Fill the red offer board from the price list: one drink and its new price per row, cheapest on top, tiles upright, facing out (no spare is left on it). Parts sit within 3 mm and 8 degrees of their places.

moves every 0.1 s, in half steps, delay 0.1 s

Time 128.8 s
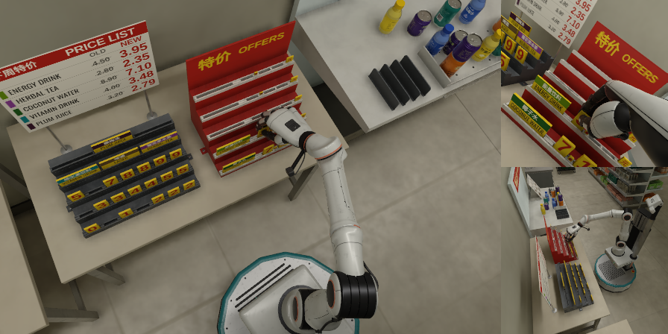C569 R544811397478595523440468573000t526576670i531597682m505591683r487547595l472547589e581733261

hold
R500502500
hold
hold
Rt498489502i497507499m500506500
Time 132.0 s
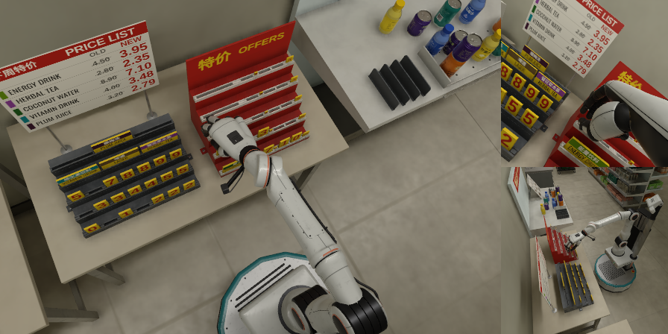C569 R498796379480594529446465576011t524570672i530604678m506600678r487547595l472547589e584733250

R418504468503502504500
R417506470501504503500
R415510469501504503500
R417516470
R421520470501502503500
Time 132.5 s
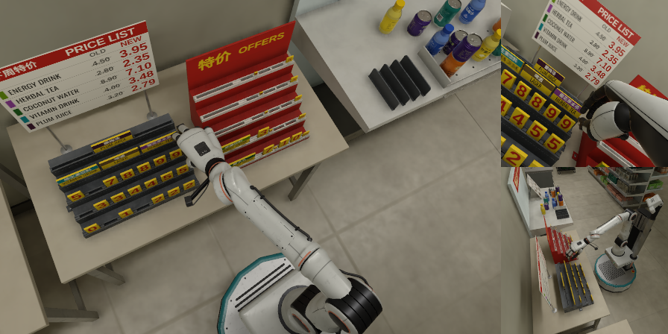C569 R475798371480593531449463578011t524570672i530604678m506600678r487547595l472547589e581732255

R432526475
R445530481501500503500
R466536488
R487542494
R501536498
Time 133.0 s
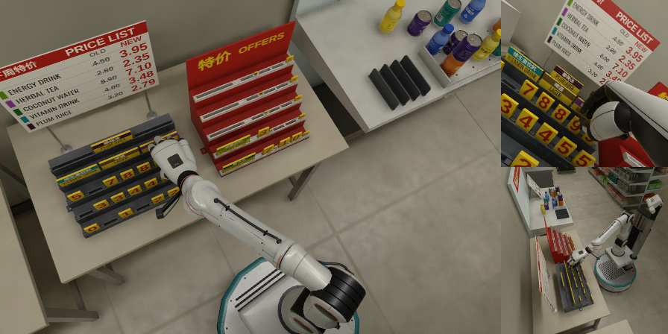C569 R458805365480593532450462578011t524570672i530604678m506600678r487547595l472547589e573733261

R504524500
R504514500
hold
hold
hold
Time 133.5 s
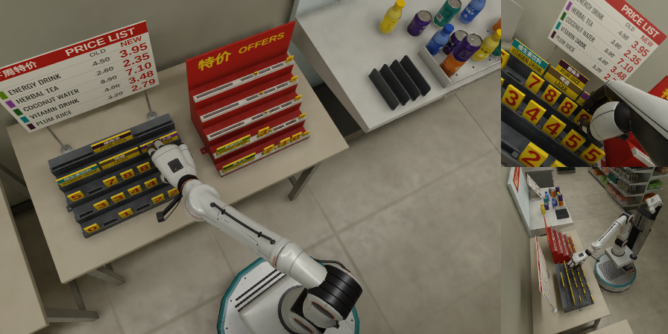C569 R458812365479592532450462578011t524570672i530604678m506600678r487547595l472547589e571733262

hold
hold
R504498502
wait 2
Rt501505497i500498499m500499500
Rt502508496i501494501m499493501
Ri501494501
Ri501494501m500493501
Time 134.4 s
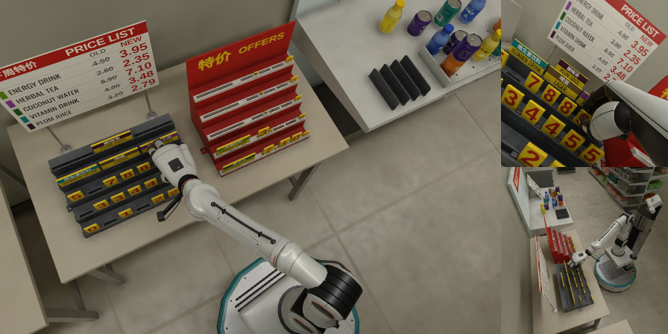C569 R458812365479592532450462578005t525574669i530602678m505598678r487547595l472547589e571733262

Rt501504498i500494500m500493501
Rt501506497i500494500
Rt501508496i500494500m500493501
Rt502510495i499494500m501492500
Rt502511493i499494500m501492499
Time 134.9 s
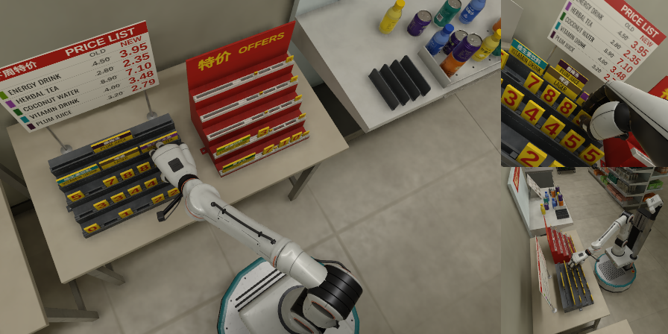C569 R458811365479592532450462578000t526575669i531597680m505593682r487547595l472547589e571733262

Rt502513492
hold
hold
R501478498
R502460496
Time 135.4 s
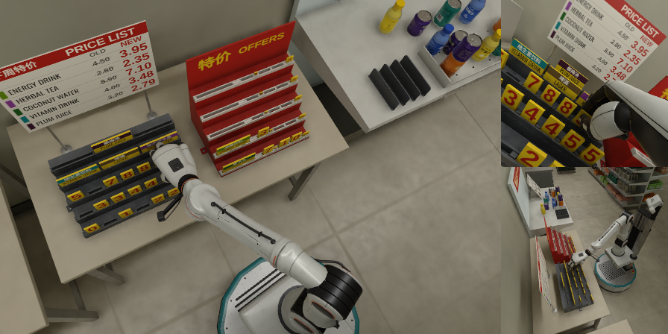C569 R458811365479592532450462578000t526577667i531597681m505593683r487547595l472547589e571733262

R506450492
R517454488t499500501
R535452488
R554456488500498500500t498500501m500495498
R574458497t497502500
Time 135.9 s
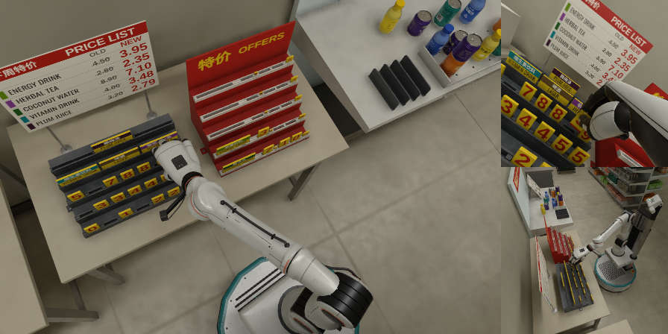C569 R463799363479592532450461577000t526575669i531597681m505590682r487547595l472547589e577733258

R586462509500498500500t496503500
R594466522t496505499
R593470528498498499500
R593476533499496497500
R592478534
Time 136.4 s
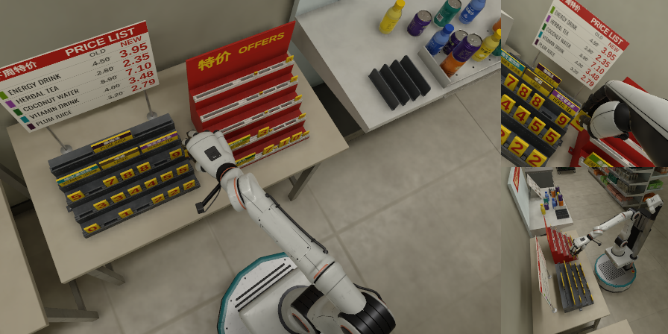C569 R486790367478592532448461576000t525575670i531597681m505591682r487547595l472547589e588733247

R593482537499498497500
R592484539499498497500
R594486544501496498500
R595490547501496498500
R600494551
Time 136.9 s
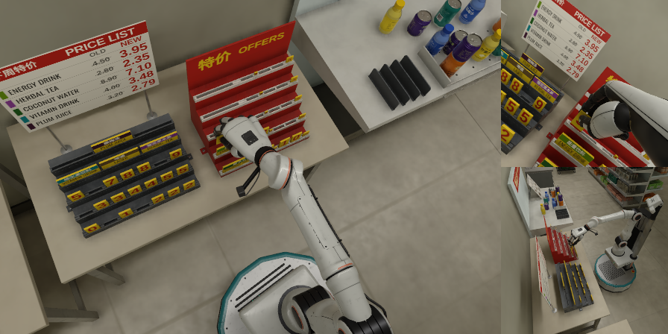C569 R511786378477592531445462574000t525576670i531597681m505592682r487547595l472547589e587734241

R602498552499498497500
R602504552499496497500
R599510553
R597518552501498498500
R593526550499498497500
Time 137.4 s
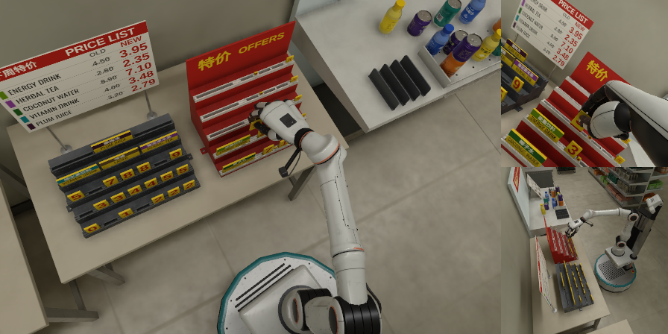C569 R538786392476593529443462573000t525576670i531597681m505592682r487547595l472547589e581733248

R584532546
R570542539
R556550531501500498500
R539554521
R523552513
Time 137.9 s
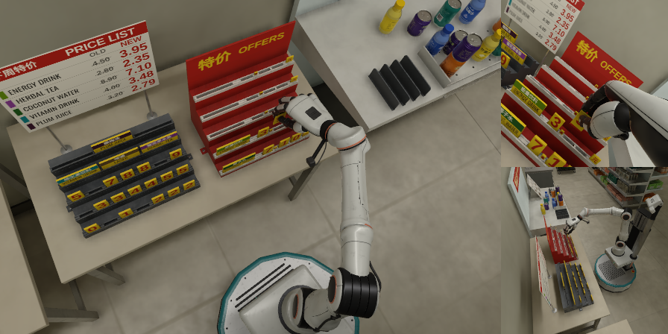C569 R557797403476593529441463572000t525576670i531597681m505592682r487547595l472547589e582733262

R509540504500500500500
R503526499
R501516498
R498512499
R498506499
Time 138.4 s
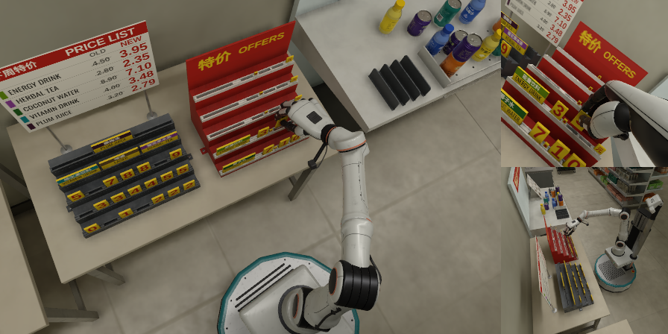C569 R559806404476593529441463572000t525576670i531597681m505592682r487547595l472547589e583733266

R499502497
hold
hold
R500498500
hold
hold
R498500499
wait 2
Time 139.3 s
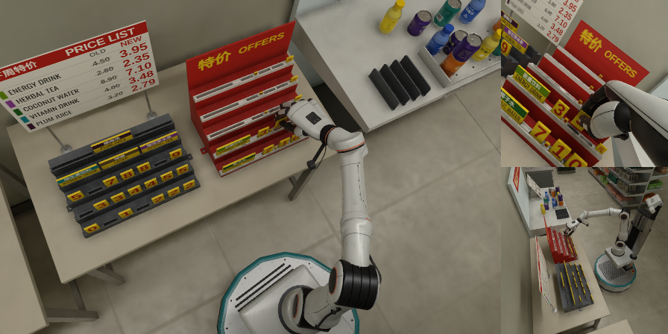C569 R559807404476593529441463572000t525576670i531597681m505592682r487547595l472547589e583733267

R499498497
hold
R501498498498500499500
R500500500495502497500
R499504502495502497500
R500508500
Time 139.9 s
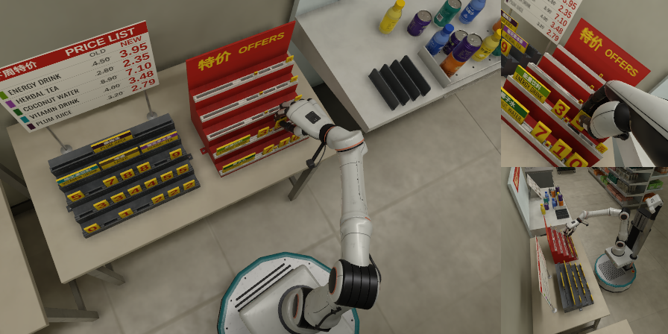C569 R559807404477594526442465573000t525576670i531597681m505592682r487547595l472547589e583733267

R500510500
R501510498
R501510498
R501510498
R500510500
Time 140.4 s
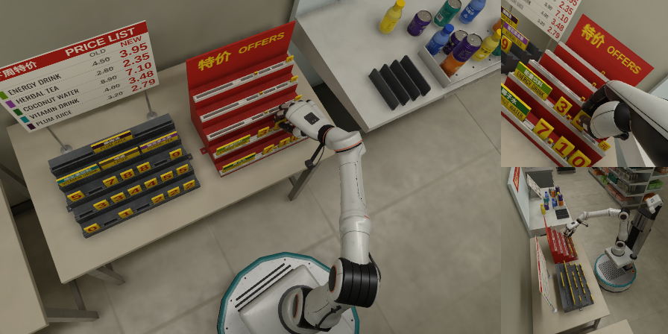C569 R559810404477594526442466574000t525576670i531597681m505592682r487547595l472547589e583733268

R500510500
R499508497
R499506497
hold
hold
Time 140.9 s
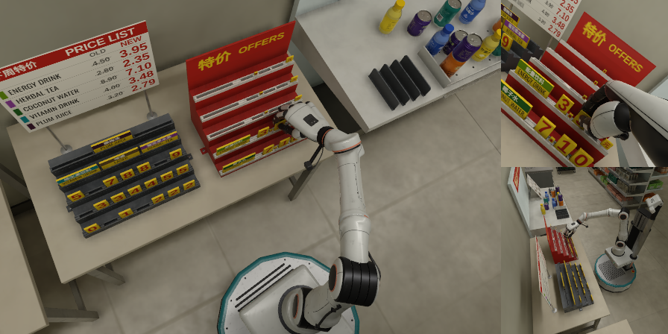C569 R559812404477594526442465573000t525576670i531597681m505592682r487547595l472547589e583733268

Rt499489502i500503500m500506500
Rt498486502i500505500m500509500
Rt499486502i500506500m500509500
Rt500496501m500504499
Rt501504500i500504499m500501498
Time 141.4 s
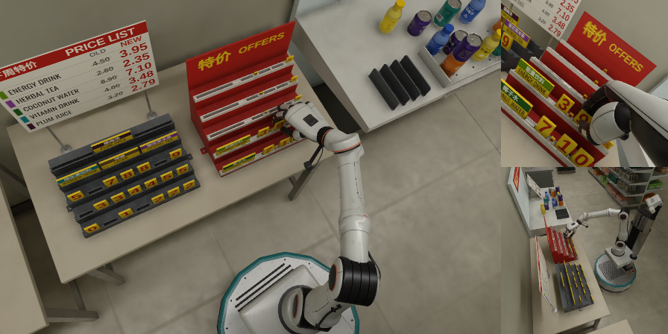C569 R559813404477594526442466574018t523562672i531603681m505601682r487547595l472547589e583733268

Rt501507499i500505499
Rt500506499m501500498
Ri499501499m501500498
hold
Ri499498499m500500499
Ri500498498
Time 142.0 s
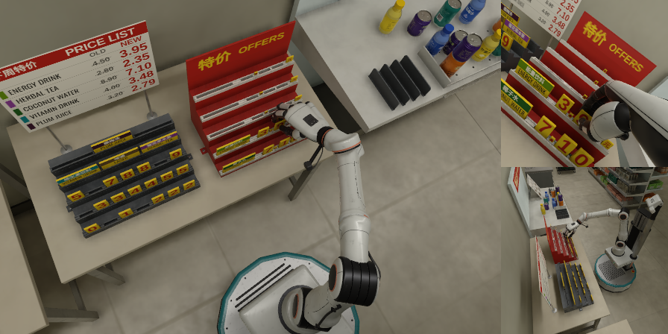C569 R559813404477594526442466574012t524569671i530606679m506600678r487547595l472547589e583733268

Ri500498499
R501496498
R501478498
R498462499
R494456495
R486462491
R469468481500502500500
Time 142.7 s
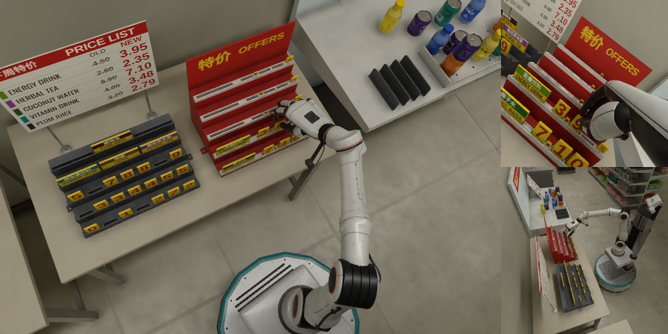C569 R558807404477594526442466574012t524569672i530604678m506600678r487547595l472547589e582733266

R447474471
R430478461502502501500
R417482455502502501500
R409486449502502501500
R404488446502502501500
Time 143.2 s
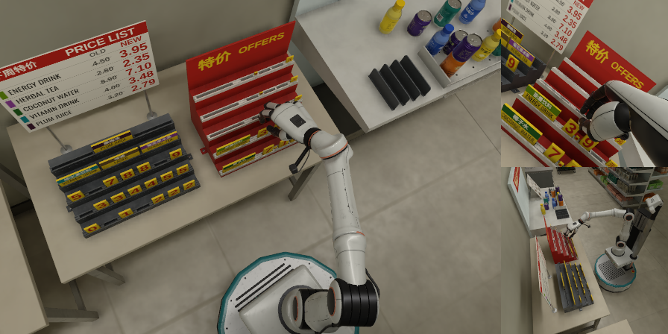C569 R543800396478594527443465575012t524569672i530604678m506600678r487547595l472547589e581732255

R402492445502504501500
R404496446
R405500449501502503500
R408502450501502503500
R416502454501502503500
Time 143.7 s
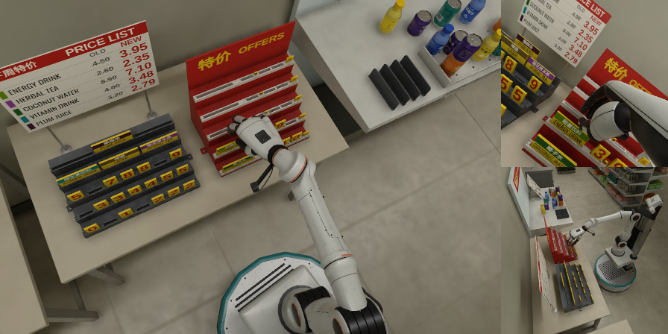C569 R517799382479593529446464576012t524569672i530604678m506600678r487547595l472547589e584733244

R427502462501502503500
R435504465501502503500
R437506466
R440506467501502503500
R440508467
